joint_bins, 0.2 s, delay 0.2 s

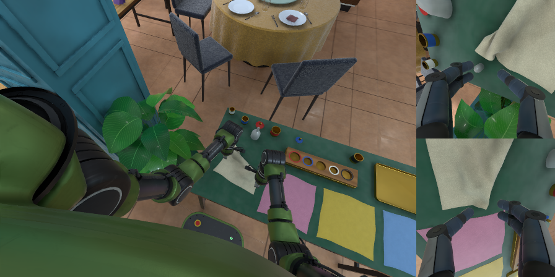R joints -17 0 85 6 -105 18, 450 -111 83, 34 0 -94, 94 -1 34, 42, tips 0 -30 146, 12 29 146, -12 29 146. L joints -18 12 69 4 -95 18, 540 80 79, 43 0 -90, -90 1 -43, 42, tips 0 30 145, 12 -29 146, -12 -29 147. Torso joints 817. Base. Head 22 62. Camera 93 24 1004, 43 18 -88, 37 -93 0

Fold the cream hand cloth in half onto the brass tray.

128 128 125 135 123 138 85 128 128 128 128 128 128 128 128 128 127 120 136 129 114 121 84 128 128 128 128 128 128 128 128 128 128 128 128 128 128 128
